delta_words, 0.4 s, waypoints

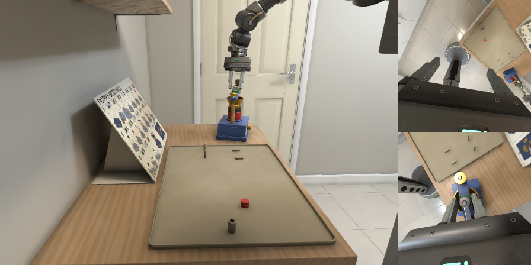R 154 192 1124, -11 91 -41, -96 0 27, 33. L 240 -157 423, 0 100 0, -51 0 86, 110. Base. Camera 1275, 0 34 94, 100 1 0

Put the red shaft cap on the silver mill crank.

R right 1 up 7 away 3 tipaway 0 open 5 L right 0 B500500500
